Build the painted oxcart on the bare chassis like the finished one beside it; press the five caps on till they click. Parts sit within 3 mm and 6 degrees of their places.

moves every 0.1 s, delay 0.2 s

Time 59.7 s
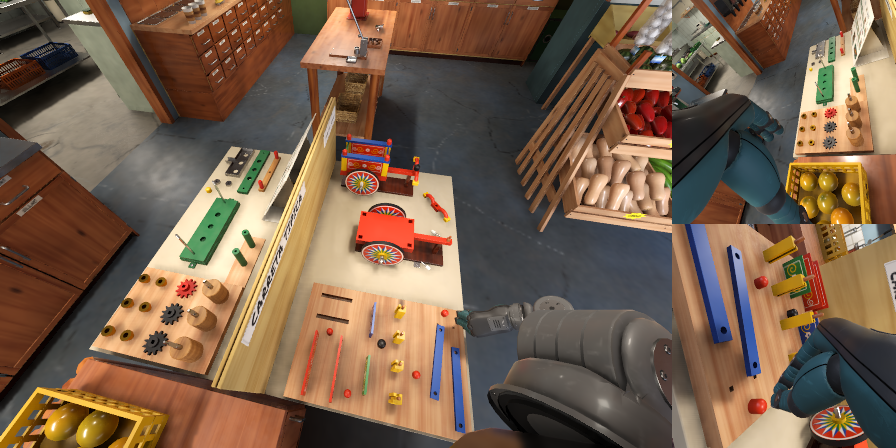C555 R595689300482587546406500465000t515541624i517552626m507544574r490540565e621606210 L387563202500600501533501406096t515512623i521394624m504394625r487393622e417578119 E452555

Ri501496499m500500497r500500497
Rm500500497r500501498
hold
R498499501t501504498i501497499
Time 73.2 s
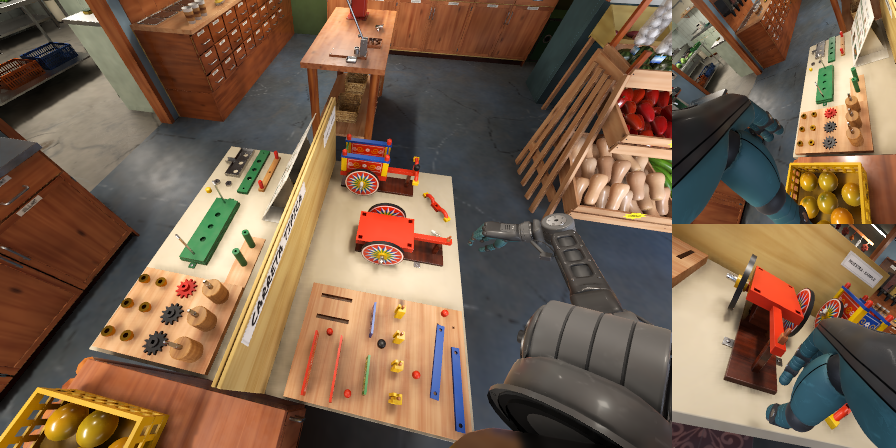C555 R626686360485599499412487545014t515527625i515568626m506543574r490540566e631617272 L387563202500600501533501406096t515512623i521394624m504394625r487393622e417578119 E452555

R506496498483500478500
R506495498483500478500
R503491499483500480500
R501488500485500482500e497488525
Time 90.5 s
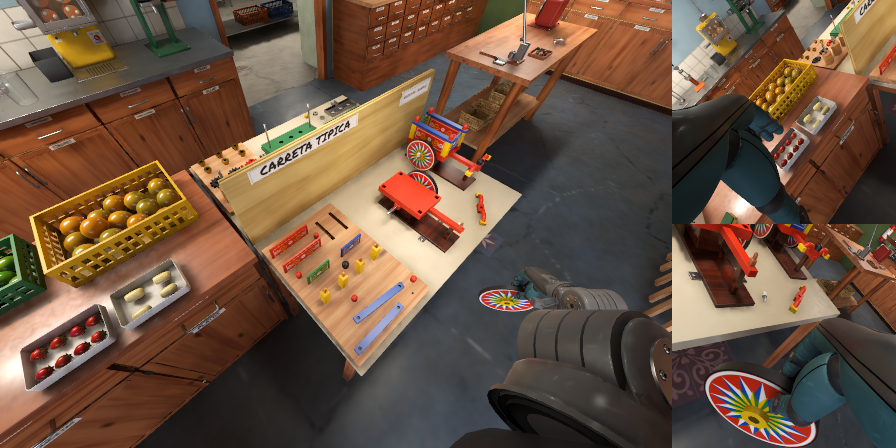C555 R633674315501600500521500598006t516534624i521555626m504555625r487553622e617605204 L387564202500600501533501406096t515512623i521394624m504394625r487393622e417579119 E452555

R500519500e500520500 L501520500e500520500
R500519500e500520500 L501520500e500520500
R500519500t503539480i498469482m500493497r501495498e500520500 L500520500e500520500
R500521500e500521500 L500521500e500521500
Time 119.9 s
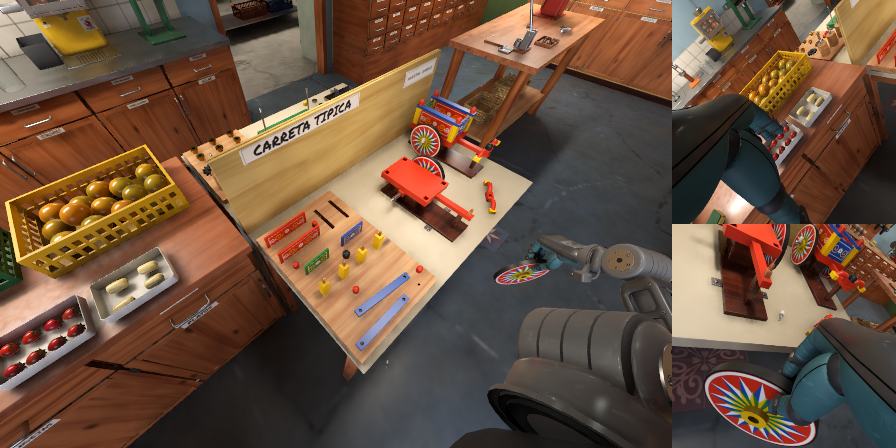C555 R642658330500600500487500599006t516534625i521554626m504554626r488553622e626609219 L387563202500600501533501405096t515512623i521394624m504394625r487393622e417578119 E452555

R482479505500504500500e485523505
R465481510500507500500e474539512
R451486514500510500500e474538515
R443489517500512500500e482528517
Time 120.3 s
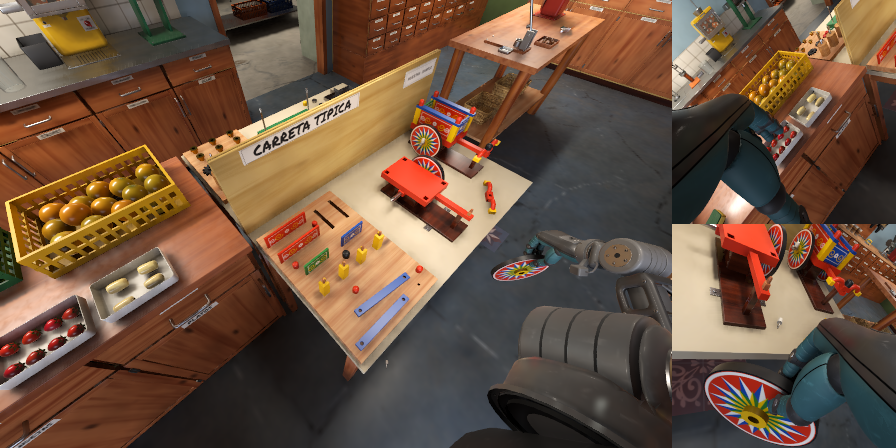C555 R636653332500600500491500600006t516534625i521554626m504554626r488553622e623614220 L387563201500600501533501406096t515512623i521394624m504394625r487393622e417578119 E452555

R443489519499513500500e494516520
R443490523500514500500e499515530
R445492527500515500500
R448494531500515500500e485528552
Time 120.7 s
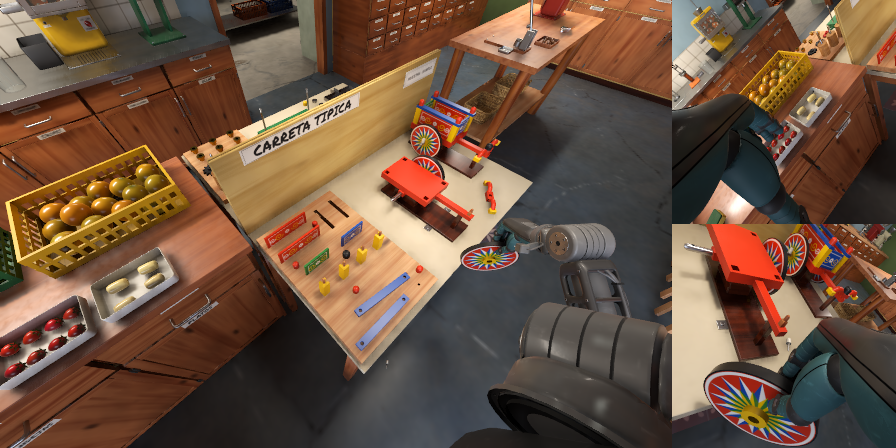C555 R609648341500600500512500599006t516534625i521554626m504554626r488553622e615629231 L387563202500600501533501406096t515512623i521394624m504394625r487393622e417578119 E452555

R451495534500515500500e479526558
R452498538500516500500e480520562
R454499541500516500500e479513565
R455499542501515500500e475508565
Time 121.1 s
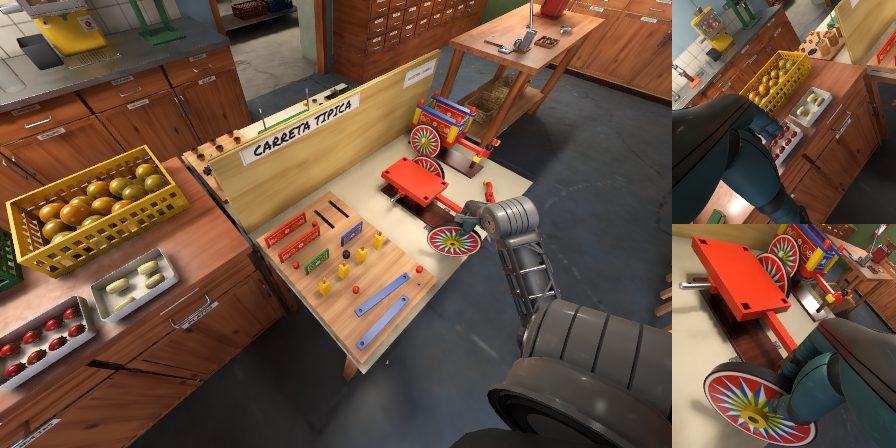C555 R589646353500600500531500595006t516534625i521554626m504554626r488553622e610637249 L387563201500600501533501406096t515512623i521394624m504394625r487393622e417578119 E452555

R454499542501515500500e470503562
R454499542500514500500
R454499542500513500500
R456502541500512500500
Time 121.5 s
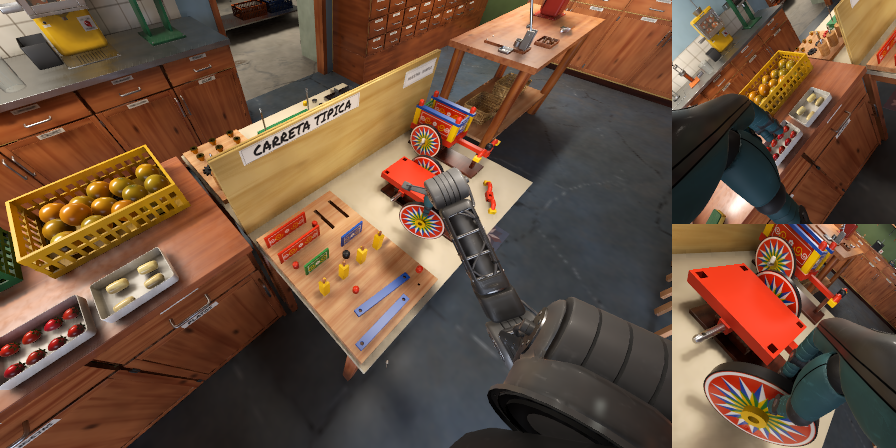C555 R567646374501600501555499584006t516534625i521554626m504554626r488553622e595641283 L387563201500600501533501406096t515512623i521394624m504394625r487393622e417578119 E452555

R459504538501510500500
R468508529501507500500
R479512518501505500500
R490510508
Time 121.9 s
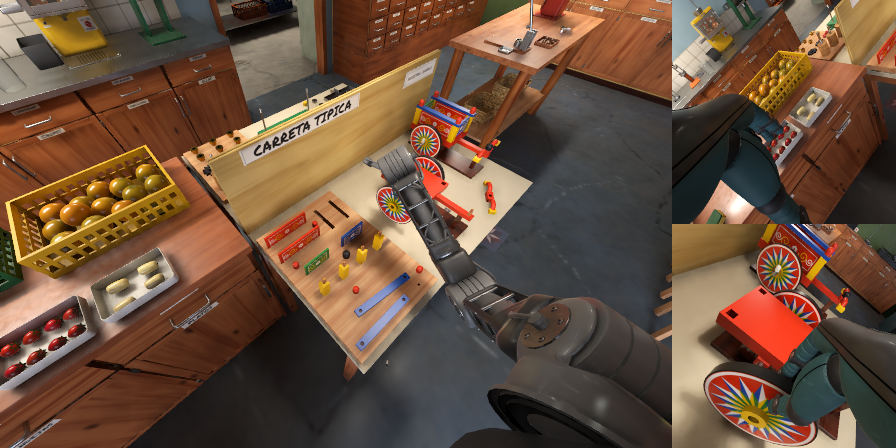C555 R550648389501600501567498574006t516534625i521554626m504554626r488553622e578637300 L387563202500600501533501406096t515512623i521394624m504394625r487393622e417578119 E452555

R497504502500500501500
hold
hold
hold
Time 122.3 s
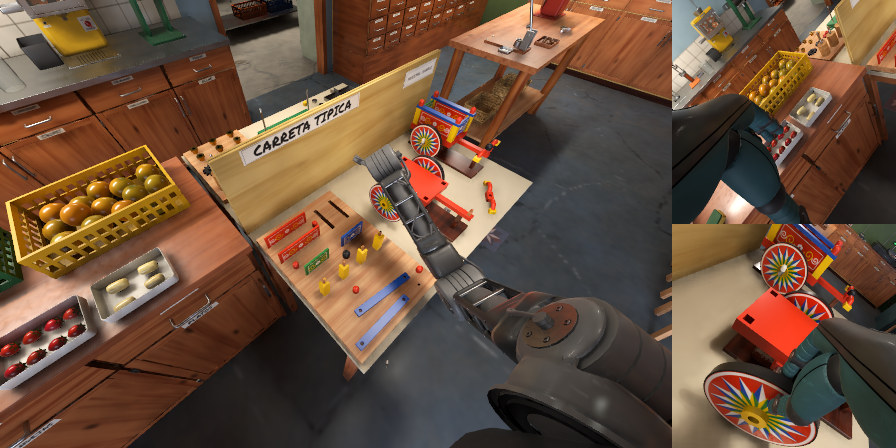C555 R547651392501600501569499572006t516534625i521554626m504554626r488553622e575637301 L387563202500600501533501406096t515512623i521394624m504394625r487393622e417578119 E452555

R500501499502500498500
R501503498504500496500
R501504498504500496500e507501497
R502502500
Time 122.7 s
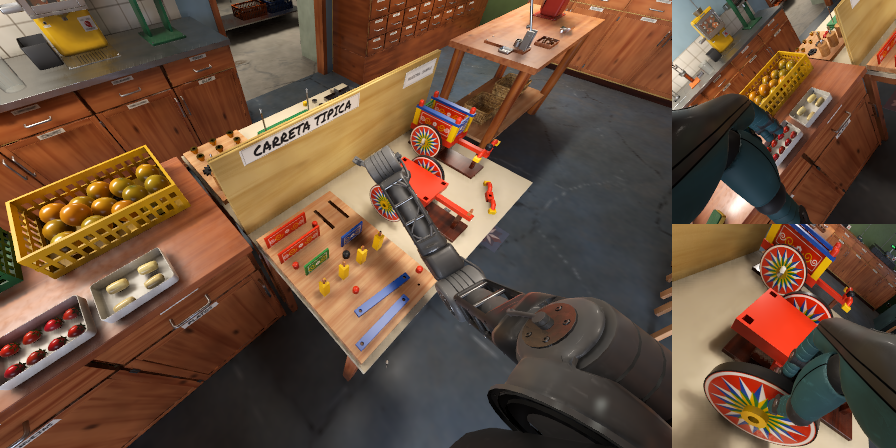C555 R548651391503600503569496573006t516534625i521554626m504554626r488553622e576637300 L387563202500600501533501406096t515512623i521394624m504394625r487393622e417578119 E452555

R503500503501500499500
R504500504501500499500
R504500503502500498500
R504499503502500498500
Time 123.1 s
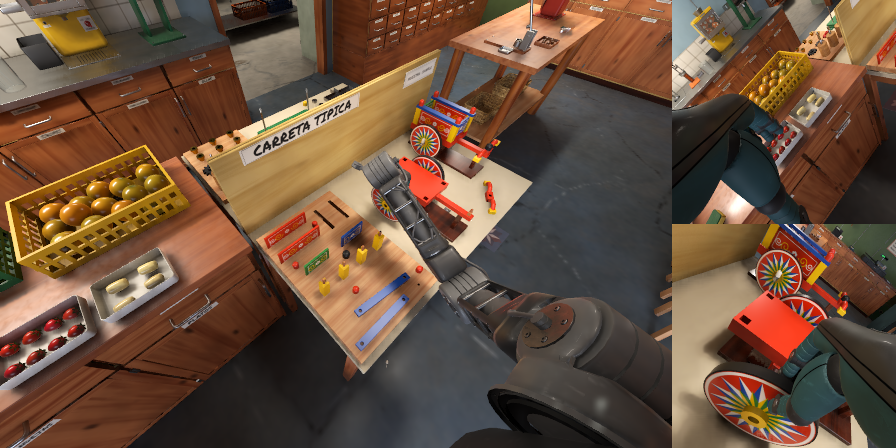C555 R549652392506600506568491572006t516534625i521554626m504554626r488553622e578638300 L387563202500600501533501406096t515512623i521394624m504394625r487393622e417578119 E452555

R504499504
R505499505501500499500
R505498505
R505499504501500499500
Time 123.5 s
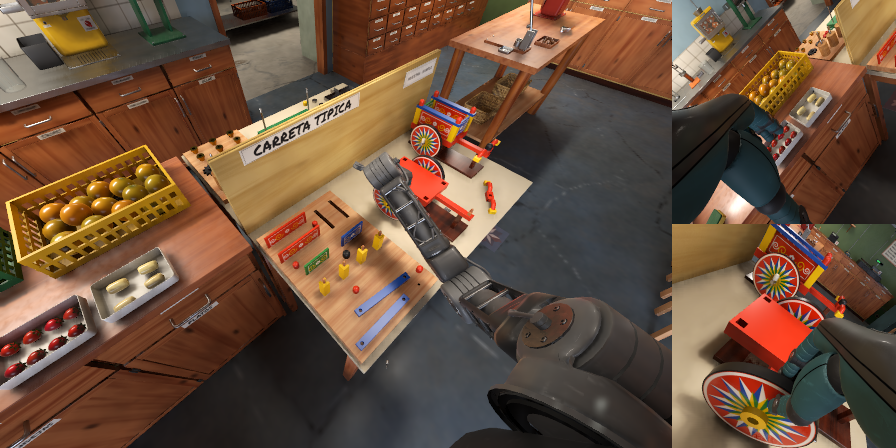C555 R551652393508599508568489572006t516534625i521554626m504555626r488554622e579637300 L387563202500600501533501406096t515512623i521394624m504394625r487393622e417578119 E452555

R504499504
R504499504
R504499504
R505499505
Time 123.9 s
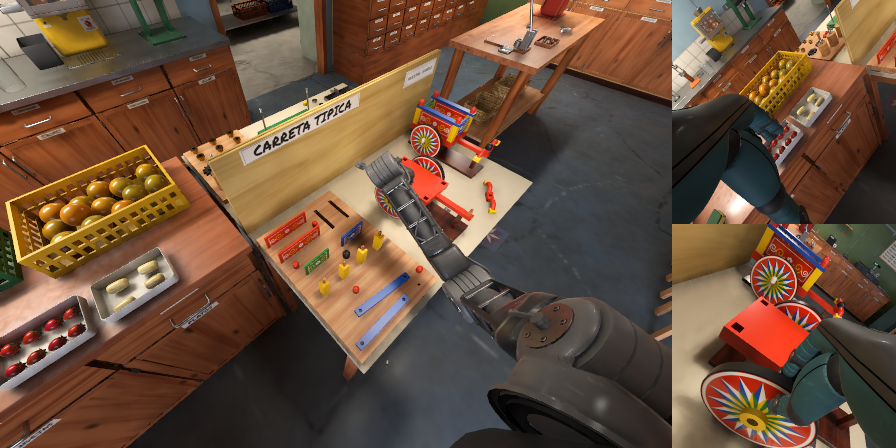C555 R552652395509599509568487572006t516534625i521554626m504555626r488554622e580637300 L387563201500600501533501406096t515512623i521394624m504394625r487393622e417578119 E452555

R505499504
R505499504
R504499504
R504499505
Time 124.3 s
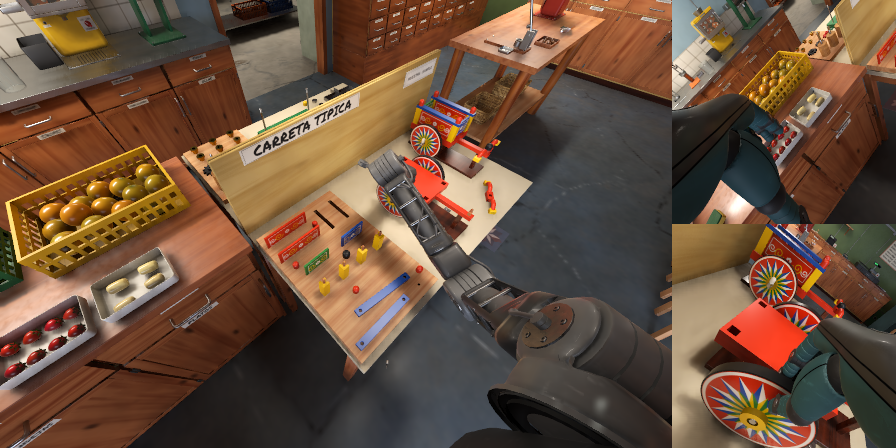C555 R555652397509599509568487572006t516534625i521554626m504555626r488554622e580636301 L387563201500600501533501406096t515512623i521394624m504394625r487393622e417578119 E452555

R505499505
R505499504500500500500
R504499504499500501500
R504498504
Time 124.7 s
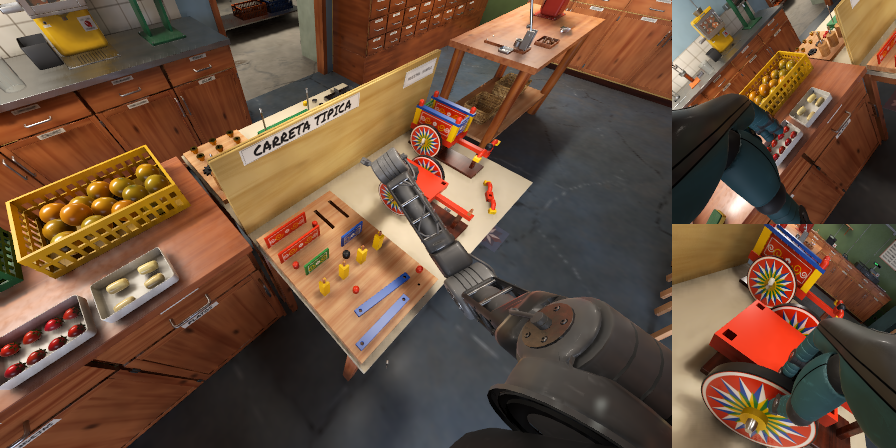C555 R557652399509599509568487572006t516534625i521554626m504555626r488554622e581636302 L387563202500600501533501406096t515512623i521394624m504394625r487393622e417578119 E452555

R505498504499500502500
R505499504498500502500t505539481m500494497
R505499505
R504499504499500501500
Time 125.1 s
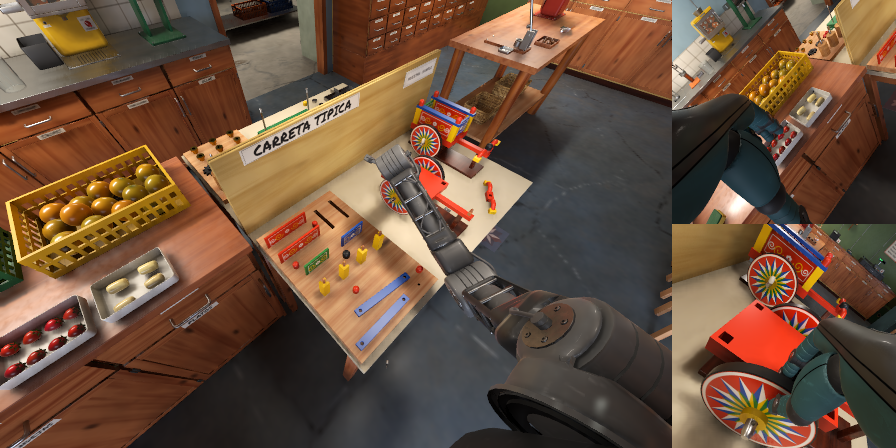C555 R558652400506600507568490572006t516534625i521554626m504555626r488554622e581635302 L387563201500600501533501406096t515512623i521394624m504394625r487393622e417578119 E452555

R502499502
hold
hold
Rt503527489i499479490m500496498r500498499
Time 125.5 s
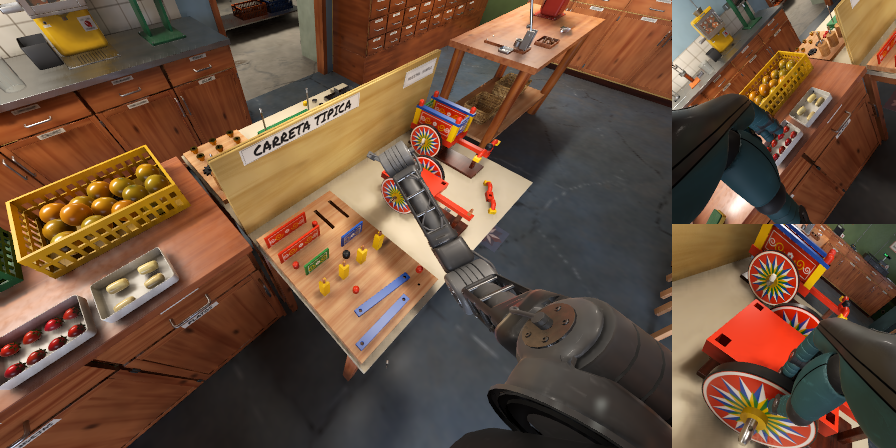C555 R559652401505600505569493572006t516534625i521554626m504555626r488554622e581635303 L387563202500600501533501406096t515512623i521394624m504394625r487393622e417578119 E452555

Rt501507498i500495498m500499499r500499500
Rt500499500i500502500m500502500r500502500
Rt500497500i501504500m500504500r500504500
Rt500495500i500508500m500508500r500509500
R500500500t500492499i500512499m500511500r500509499
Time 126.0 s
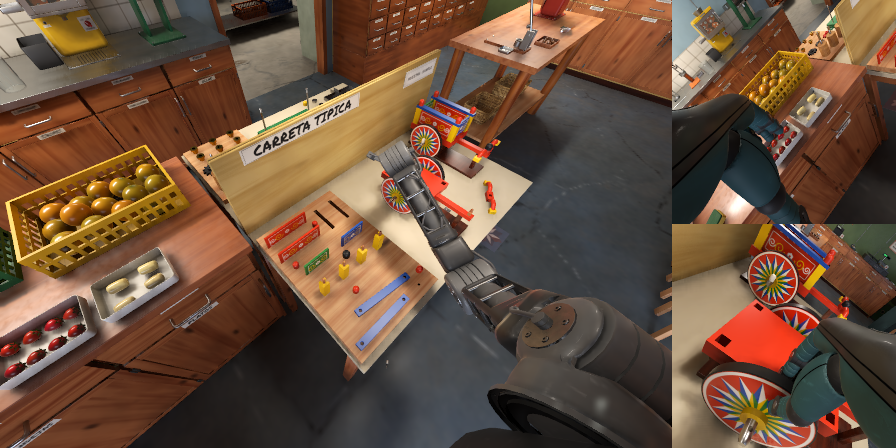C555 R559652401505600506569492572009t516532625i521556626m504555626r487554622e581635303 L387563202500600501533501406096t515512623i521394624m504394625r487393622e417578119 E452555

Ri500509500m500508500r500509500
Rt500498500i500504500
Rt500502500r500503500
hold
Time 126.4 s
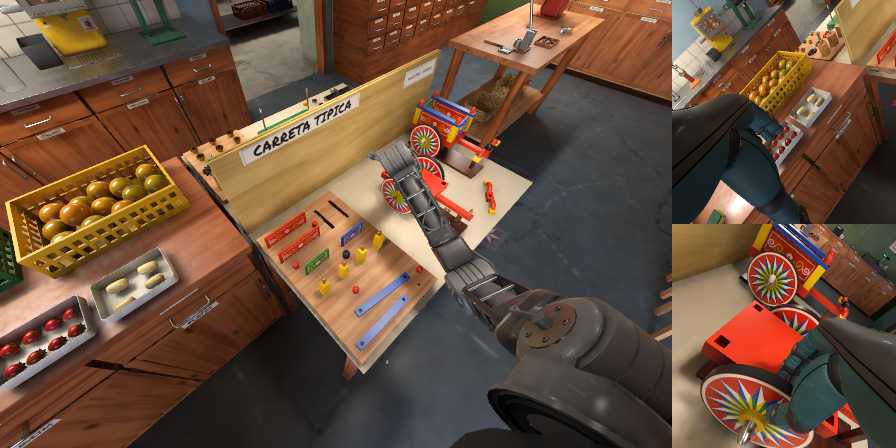C555 R559652401505600506569492572028t515524624i521567625m504566626r487565622e581635303 L387563202500600501533501406096t515512623i521394624m504394625r487393622e417578119 E452555

hold
R500500500
R500497500
R500490500
R499484499
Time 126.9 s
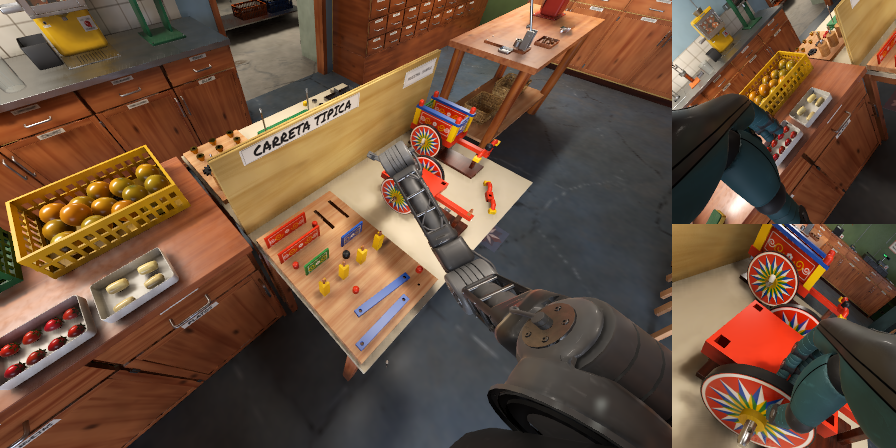C555 R559652401505600506568492572025t516527624i521567626m504567626r487567621e581635303 L387563202500600501533501406096t515512623i521394624m504394625r487393622e417578119 E452555

R499481499
R499482499
R500490500
R500497500
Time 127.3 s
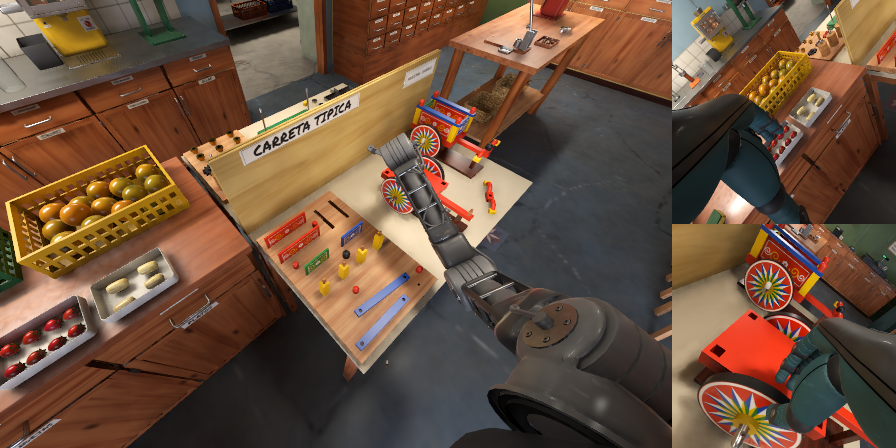C555 R559644401505600506569492572025t516527624i521567626m504567626r487567621e580633306 L387563202500600501533501406096t515512623i521394624m504394625r487393622e417578119 E452555

hold
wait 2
Rt499495502i500508502m500495497r500498499
Rt499482502i498521502m501482482r501485490
Rt500469500i496532499m502477465r502474472
